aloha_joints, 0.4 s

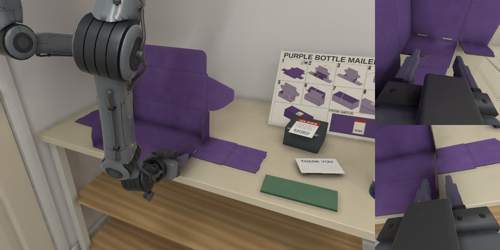R joints -38 -1 -17 57 27 51 16, 135 -188 53, 95 -2 -30, -2 -100 0, 32. L joints -11 3 -6 93 -44 -87 -42, 310 168 121, -10 0 -99, -99 4 10, 68. Torso joints 761. Base. Camera -510 -564 567, 78 41 -47, 45 -89 -3
[-0.187, 0.044, -0.111, 1.629, -0.768, -1.526, -0.733, 0.72, -0.665, -0.013, -0.293, 0.991, 0.480, 0.898, 0.277, 0.34, 0.761, 0.000, 0.000, 0.000]

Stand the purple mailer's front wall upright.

[-0.180, 0.038, -0.105, 1.601, -0.767, -1.533, -0.737, 0.73, -0.601, -0.053, -0.248, 0.850, 0.475, 1.008, 0.290, 0.00, 0.761, 0.000, 0.000, 0.000]
